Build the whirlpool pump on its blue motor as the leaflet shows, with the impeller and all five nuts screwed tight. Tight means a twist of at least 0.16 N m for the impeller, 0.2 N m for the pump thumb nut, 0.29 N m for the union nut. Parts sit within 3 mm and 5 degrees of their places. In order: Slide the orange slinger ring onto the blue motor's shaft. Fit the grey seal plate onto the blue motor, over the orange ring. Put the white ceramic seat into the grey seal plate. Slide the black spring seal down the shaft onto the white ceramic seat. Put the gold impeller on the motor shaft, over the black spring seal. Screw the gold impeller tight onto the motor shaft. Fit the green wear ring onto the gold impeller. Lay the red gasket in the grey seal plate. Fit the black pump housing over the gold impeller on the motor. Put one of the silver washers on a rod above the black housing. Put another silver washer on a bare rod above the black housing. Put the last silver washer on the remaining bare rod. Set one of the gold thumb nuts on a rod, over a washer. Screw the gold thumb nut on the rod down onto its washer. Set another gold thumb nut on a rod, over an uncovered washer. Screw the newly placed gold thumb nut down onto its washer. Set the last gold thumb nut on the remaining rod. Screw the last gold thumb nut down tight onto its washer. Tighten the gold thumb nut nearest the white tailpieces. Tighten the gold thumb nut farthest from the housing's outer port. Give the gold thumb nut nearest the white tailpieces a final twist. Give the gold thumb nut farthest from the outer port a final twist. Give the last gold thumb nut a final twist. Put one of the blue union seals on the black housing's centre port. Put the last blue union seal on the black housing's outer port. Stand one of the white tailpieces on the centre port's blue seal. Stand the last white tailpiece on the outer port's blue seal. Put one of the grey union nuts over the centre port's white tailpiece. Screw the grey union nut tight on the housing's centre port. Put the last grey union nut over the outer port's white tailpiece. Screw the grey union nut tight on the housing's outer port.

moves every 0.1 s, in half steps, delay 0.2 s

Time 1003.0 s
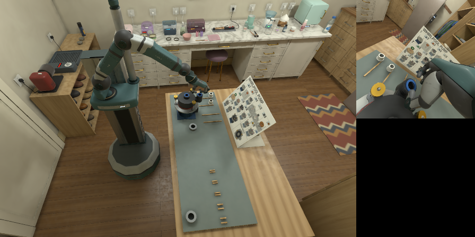C552 R538708474500600500600500498026t516519607i516575607m506544574e433612472

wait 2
Rt500500501i500501502
Rt501495508i499507510
Rt501486515i498518516
Rt498475515i499524514
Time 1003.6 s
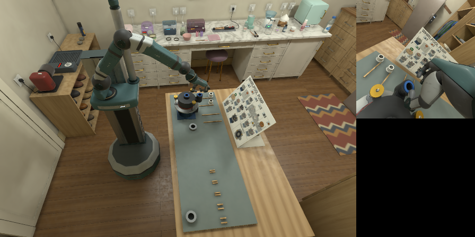C552 R539705474500600500600500498026t516519607i516576609m506544574e432611472

Rt499475509i501518507
Ri501509501
Rt500494500i501504499
Rt499497499i500503499
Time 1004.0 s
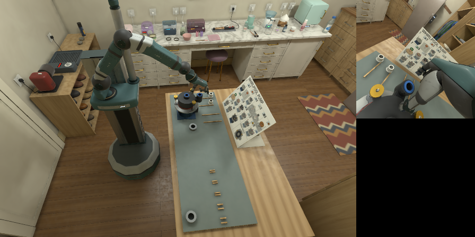C552 R539705474500600500600500498066t516493624i515602625m506544574e432611472

hold
Rt500502500i500499500
R508492506t500514502i500488502
R520480514500498500500t500515501i500488501
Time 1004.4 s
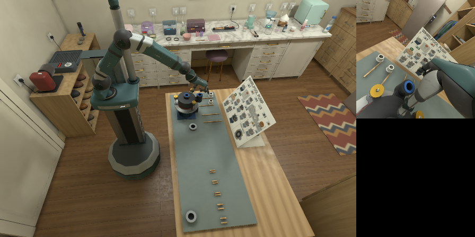C552 R539705474500600500600500498072t515488623i515605624m506544574e432611472

R535484528500494500500t500512501i500486500
R550500538500492500500i500489500
R558512544500492500500i500488500
R560518543500494500500t500501498i500487500
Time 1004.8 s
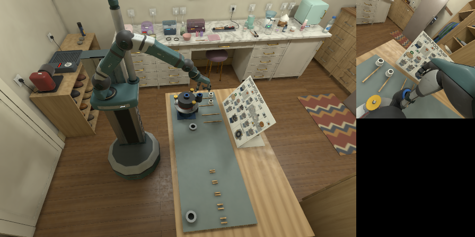C552 R543703477500600500600500500051t515502626i515591625m506544574e434613473

R557526543500494500500t500508499i500490500
R552536540501494499500t500510500i500495500
R543548534500496497500t500511500i500497500
R535558528500496497500t500499500
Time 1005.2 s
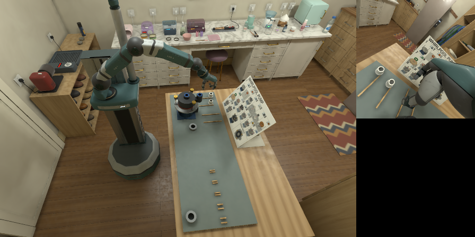C552 R557708487498600500600502506036t515508624i515575625m506544574e445624476

R524568521t500502499i500494499m500500499
R515572514t500504500i499500500m500500501
R508574506500498500500t500505500
R503574503t500505500m500500501
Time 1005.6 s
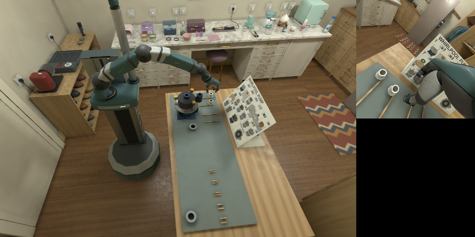C552 R564721493499600500600501509029t516513624i516572625m506544574e453635479

R500564500i501497500m500500499
R500548500t500506499i501492499m500500497
R500530500t499501500i500501500m500499500
Rm500500501
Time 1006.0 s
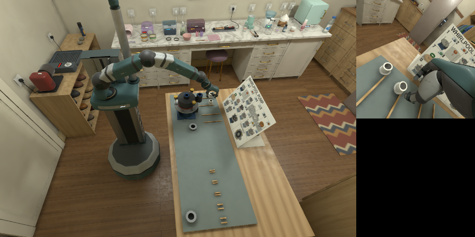C552 R565736493499600500600501509024t516519624i515572625m506544574e457644480

hold
Ri500501500
hold
hold
R500512508
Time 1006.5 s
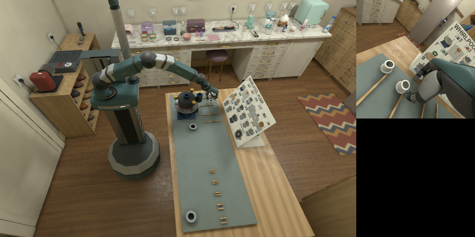C552 R565739493499600500600501509024t515520624i515574625m506544574e458646480

R502526514501498499500
R503532513
R501532507500498500500
R499524501
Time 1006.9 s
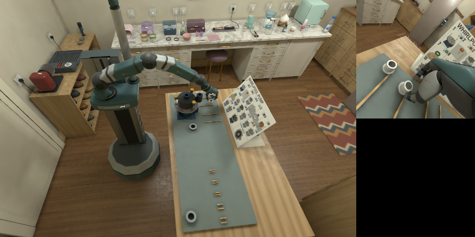C552 R565741495499600500600501510024t515520624i515574625m506544574e459648480

R497518500
hold
R500502500
hold
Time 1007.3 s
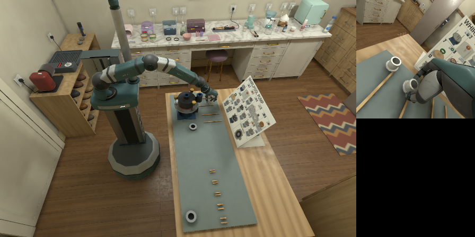C552 R565747496499600500599501511024t515520624i515574625m506544574e460651481

hold
Rt500505500i500495500
hold
Rt500505500
Rt500504500i500495500
Rt500504500
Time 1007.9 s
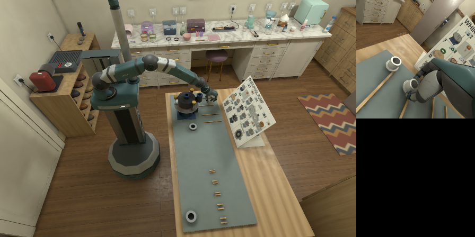C552 R565747496499600500599501511019t515523624i515570625m506544574e460652481

Rt500504500i500495500
Rt500503499i500496499
Rt501511497i501488496m500500497
Rt502518494i503481493
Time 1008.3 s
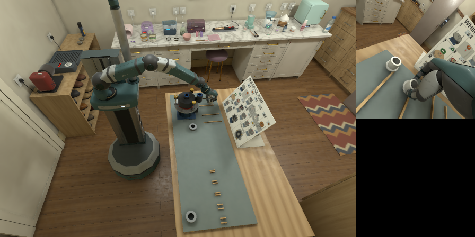C552 R565747496499600500599501511014t515526625i515568626m506544574e460652481

Rt502520494i503481494m500500497
Rt502521494i503481494m500500497
Rm500500497
Rt502520494m500500497
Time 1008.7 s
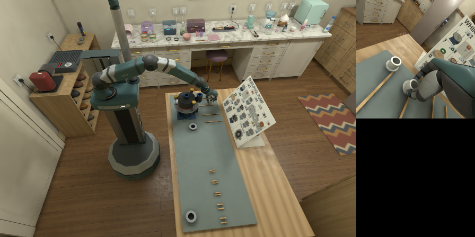C552 R565747496499600500599501511013t515527624i516565625m506544571e460652481

Rm500500497
hold
R500496500m500500497
R500476500
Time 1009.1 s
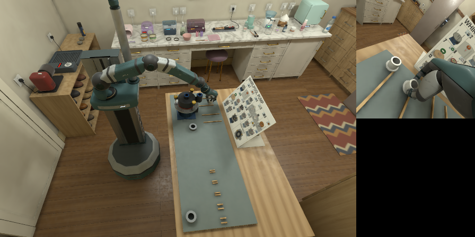C552 R565747496499600500599501511012t515528624i515566625m507544568e460652481

R500452500m500500497
R500426500
R499408501
R499398501m500501499
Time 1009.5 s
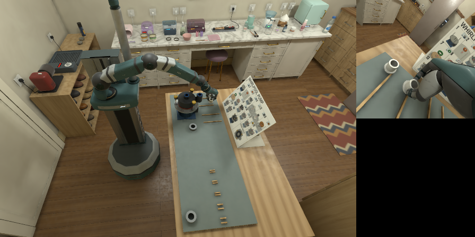C552 R565742496500600500599500511012t515528624i515566625m507544565e459649481

R497396500
R489396494
R477400489500502500500
R456412480
